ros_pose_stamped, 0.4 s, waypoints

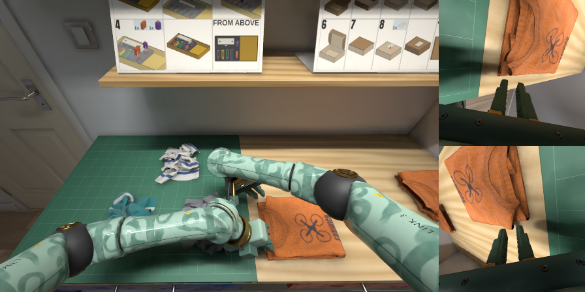R 494 -133 852, 0 -62 -78, -1 78 -62, 16. L 322 -127 852, -1 -63 -78, 1 -78 63, 16. Base. Head 0 43. Camera 139 0 1408, 73 0 -68, 0 -100 0
right_pose: {position: {x: 0.4938, y: -0.1334, z: 0.8518}, orientation: {x: 0.003, y: -0.945, z: 0.328, w: 0.001}}
right_gripper: {position: 0.0164}
left_pose: {position: {x: 0.3224, y: -0.1269, z: 0.8524}, orientation: {x: 0.943, y: 0.003, z: -0.006, w: 0.332}}
left_gripper: {position: 0.0157}
base: {forward: 0.0000, left: 0.0000, turn_left: 0.000}
head: {pan: 0.001, tilt: 0.750}

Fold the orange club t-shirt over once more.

right_pose: {position: {x: 0.4939, y: -0.1295, z: 0.8676}, orientation: {x: 0.002, y: -0.977, z: 0.215, w: 0.003}}
left_pose: {position: {x: 0.3226, y: -0.1223, z: 0.8671}, orientation: {x: 0.976, y: 0.003, z: -0.006, w: 0.217}}
base: {forward: 0.0000, left: 0.0001, turn_left: 0.000}
head: {pan: 0.002, tilt: 0.751}
